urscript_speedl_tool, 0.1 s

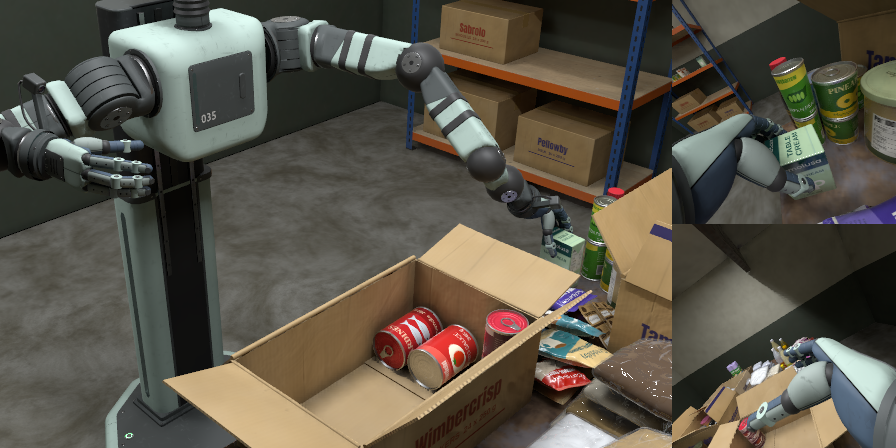R -246 415 933, 95 11 30, 31 -4 -95, 81, tips 13 -10 103, 18 89 104, 3 90 105, -11 90 102. L 445 789 1376, 39 90 -19, -56 6 -82, 64, tips 13 -2 105, 18 -78 106, 3 -80 105, -10 -80 102. Camera 879, 0 48 88, 100 0 0

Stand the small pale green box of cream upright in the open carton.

speedl(in_tool([0.000, 0.000, 0.000, 0.00, 0.00, 0.00]), a=5) # right
rq_move(0) # right
set_thumb([0.000, 0.000, 0.000]) # right
set_index([0.000, 0.000, 0.000]) # right
set_middle([0.000, 0.000, 0.000]) # right
set_ring([0.000, 0.000, 0.000]) # right
speedl(in_tool([0.003, 0.001, 0.002, 0.00, 0.00, 0.00]), a=5) # left
rq_move(65) # left
set_thumb([0.000, -0.087, 0.002]) # left
set_index([0.000, 0.051, 0.011]) # left
set_middle([0.000, 0.030, 0.000]) # left
set_ring([0.000, 0.000, 0.000]) # left
